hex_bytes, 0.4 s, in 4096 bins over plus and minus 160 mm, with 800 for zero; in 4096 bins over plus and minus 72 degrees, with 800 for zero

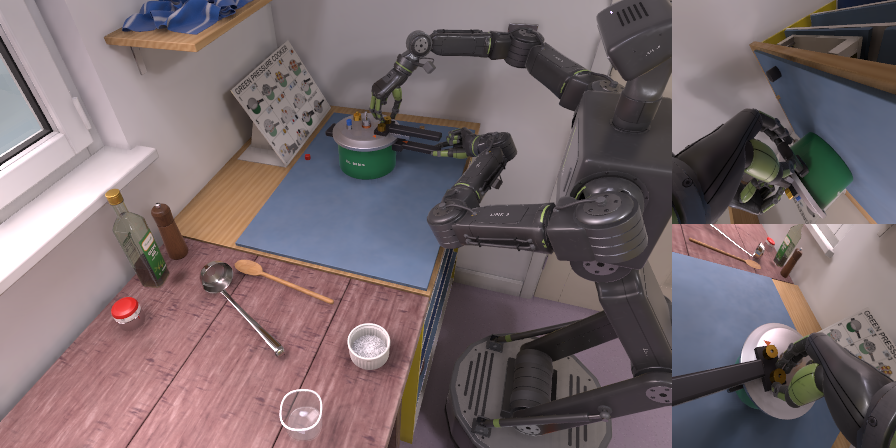R 104 692 1242, 0 100 0, -94 0 -33, 20, tips 15 28 124, 23 63 125, 6 63 125, -10 40 66, -22 39 60. L 247 763 1142, -89 30 34, -42 -27 -87, 23, tips 15 -27 124, 24 -64 125, 6 -67 126, -10 -43 56, -22 -42 51. Base. Camera 877, -5 67 74, 100 7 0

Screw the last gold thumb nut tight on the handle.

8027F5806814805BECFAA80F8707DA7FA7D37EE8007D57EE8017FD7C88078057D7800800800800800800EAB80081680A7FF7F98048008017F9800800800800800800800800800
